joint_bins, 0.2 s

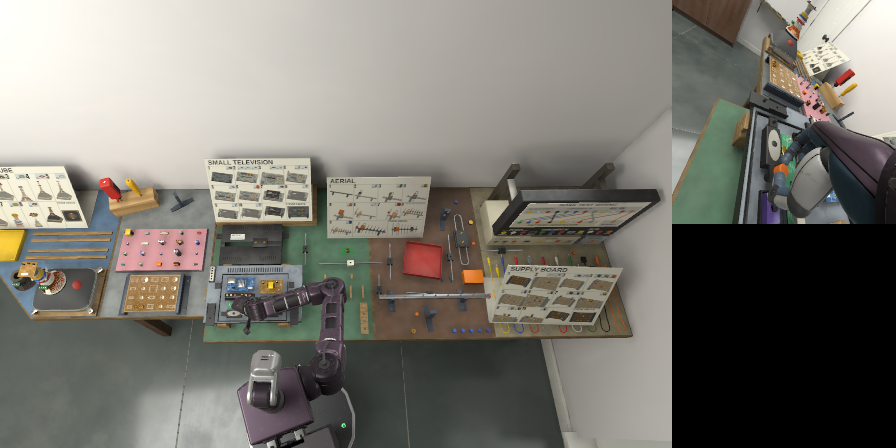R joints 63 27 -89 115 35 -66 54, 428 54 855, 0 0 -100, 76 65 0, 4, tips 15 25 91, 15 47 92, 5 38 53, -9 35 47, -18 35 43. Torso joints 664. Base. Camera -67 -122 2472, 40 -16 -90, -35 -94 1

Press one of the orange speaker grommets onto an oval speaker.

127 128 127 127 126 129 128 0 127 127 128 128 128 128 128 128 128 128 128 128 128 128 128 128 128 128 128
